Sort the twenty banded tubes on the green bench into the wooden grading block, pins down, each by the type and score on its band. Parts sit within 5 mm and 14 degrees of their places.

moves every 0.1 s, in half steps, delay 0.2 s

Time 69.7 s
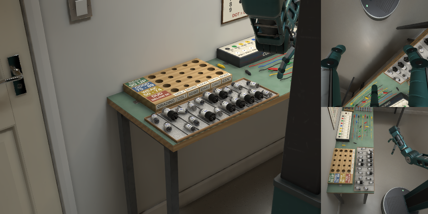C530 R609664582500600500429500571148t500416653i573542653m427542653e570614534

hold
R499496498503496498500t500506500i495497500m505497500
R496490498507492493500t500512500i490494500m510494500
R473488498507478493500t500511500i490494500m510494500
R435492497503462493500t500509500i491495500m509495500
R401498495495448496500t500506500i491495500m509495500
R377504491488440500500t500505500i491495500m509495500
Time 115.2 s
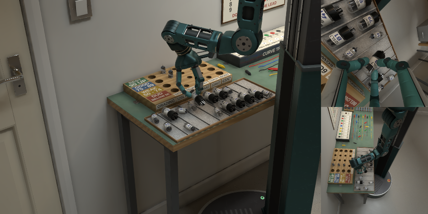C530 R520696617518592465458476413024t500477652i513508649m480512652e563639595

R435482598547504527500i498498499m512490494
R436484595547504527500m511490494
R434486596547504527500m511490494
R434488596544502527500m511489494
R433490597544504527500i499498499m511489494
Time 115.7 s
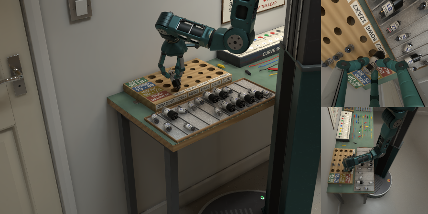C530 R502691644494600505457502410024t500477652i512507649m480511652e557639597

R433494597545504529500i499498499m511489494
R437500590544504527500i499498499m511489494
R455510565533502520500i499498499m511488494
R472518538521500511500i499498500m511488494
R489520516510500505500i499498500m511488494
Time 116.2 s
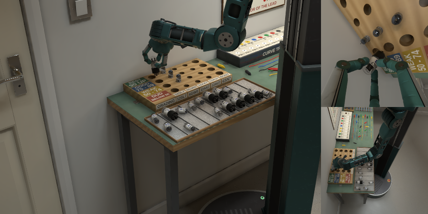C530 R484689669473586542451525417024t500477652i513507649m480511652e551638601

R496512505i500499500m511488494
Rt499510496i502500501m509489495
Rt499508497i505501502m507491496
R502502499i504501502m507491496
Ri503500501m507491496
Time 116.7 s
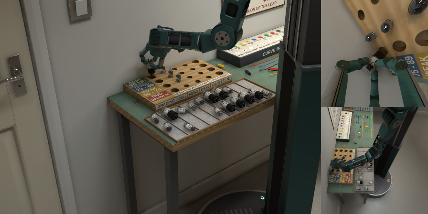C530 R481692673469582548450528418024t500477652i513508649m480512652e548637602

Rt500507497i502500500m505493497
Rt500505498i503500500m504495498
R500502500502500503500i499500499m505495497
R499506503505498509500m505494497
R501512502505496509500m506494498
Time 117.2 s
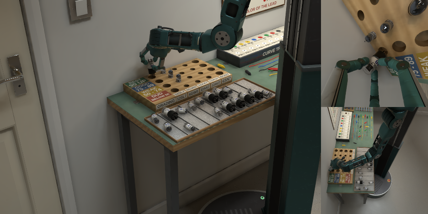C530 R481692673469582548449528418028t500477652i517510651m479512652e548637602

R503520498m505494498
R502522496m505494498
R499516498m506494497
R497508502m506494497
R496506505m505494497
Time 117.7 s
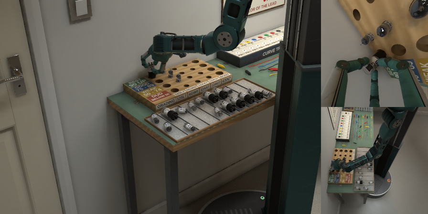C530 R481696673465580549450528418027t500476652i516509650m479512652e550637602

R497506507m505494497
R499508503m505494497
R502510496m505494498
R507510489t500506497m506493497
R509508488t500506498m505494498
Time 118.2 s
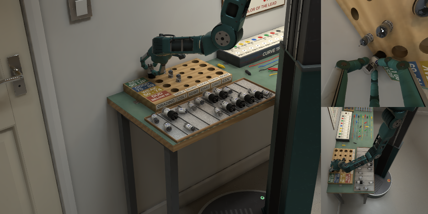C530 R481698674465580549450528418027t500476652i516509650m479512652e548637602

R507506489t500505498m505494497
R505504490m505494497
Rm506494497
R502502499m505494497
Rm505494497
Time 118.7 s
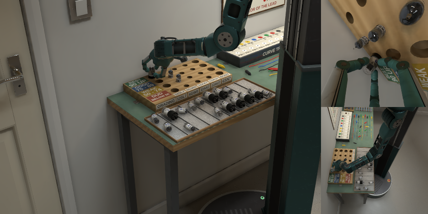C530 R482700671465580549450528418027t500476652i516509650m479512652e550638601

Rm505494498
Rt500503499m503497499
Rt500499500m501500500
Ri501501500m499500500
Rt500498500i502501500m499501500
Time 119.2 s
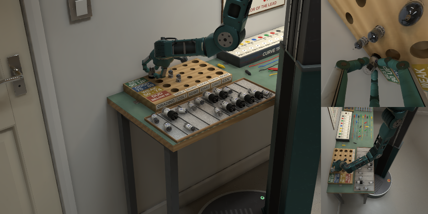C530 R483700671465580549450528418027t500476652i516509650m479512652e550638601

Rt500498500i503502500m498501500
Rt500497499i503502500m498501499
Rt500496500i507504501m496502500
Ri507504502m496502500
Rt500497501i506504502
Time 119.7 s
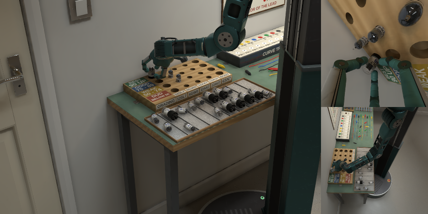C530 R483700671465580549450528418034t500472652i519511650m477513652e550638601

hold
R500496500i503501501
R500488500
R501474490502494496500
R502458473507484489500
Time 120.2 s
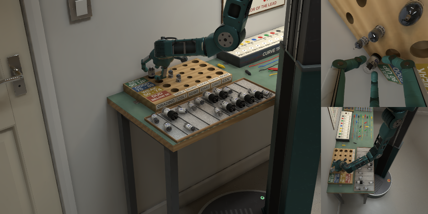C530 R483700671465580549450528418045t500469653i526515652m473515652e550638601

R505456450514472477500
R508472429521458469500
R512488416524450462500
R512496413524446459500
R513502415524446459500
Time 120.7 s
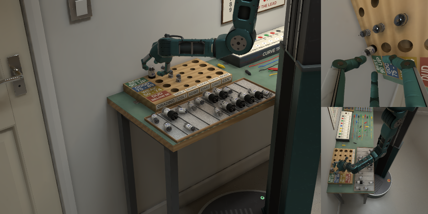C530 R484691659467580550478545414045t500469653i527515652m473515652e559639596

R512506416525446461500
R512508416525446461500
R511508414523446460500
R513510415523446460500
R513510415524446459500
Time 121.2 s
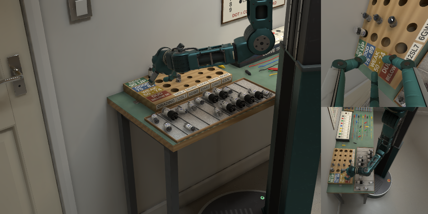C530 R488691638471579555532562428045t500469653i527515652m473515652e573639594

R511510414523446458500
R511510414522446459500
R513510415522446459500
R513512415524446459500
R512512413524446459500
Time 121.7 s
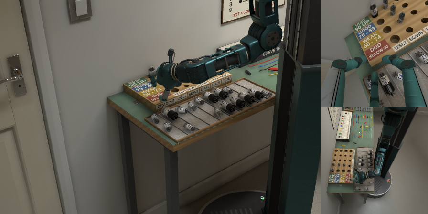C530 R492694613472576559583550476045t500469653i527515652m473515652e579638600

R514512412522448459500
R515512413522448459500
R515514413523448458500
R518516414523448458500
R518518414522450459500
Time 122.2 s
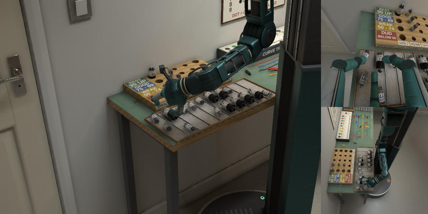C530 R495696593470572563595519524045t500469653i527515652m473515652e576638604

R516520434515460467500
R509518464507478481500
R503514486502492492500
hold
R502502499
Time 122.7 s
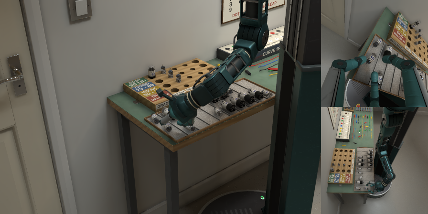C530 R500700575467569564579484559045t500469653i527515652m473515652e570639601

hold
hold
R495516510t500505500i496498500m504498500
R489532521497500499500
R488538523t500505500i496498500m504498500
R490536522t500504500i496498500m504498500
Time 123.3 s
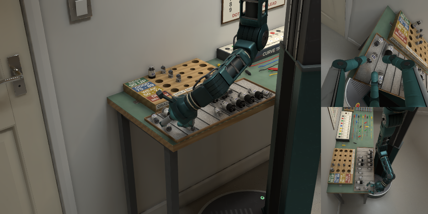C530 R499702575467570563579484559044t500470653i526515652m474515652e569639600

R492528514t500504499i496498499m504497499
R495520510t500502500i498499500m502499500
R498510504t500503499i497498499m503498499
Rt500506498i492496497m508496497
Rt500499501i500500501m500500501
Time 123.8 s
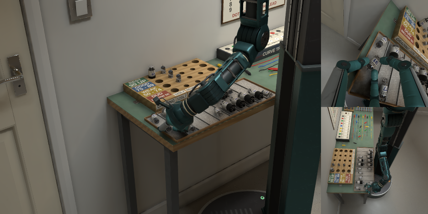C530 R497711580467571563579484559030t500477652i520512652m480512652e569639599

Rt500497501i502501501m498501501
Rm497502502
Rt500497501
Rt500501501i498499500m501499500
R498504501t500503501i496498500m504498500
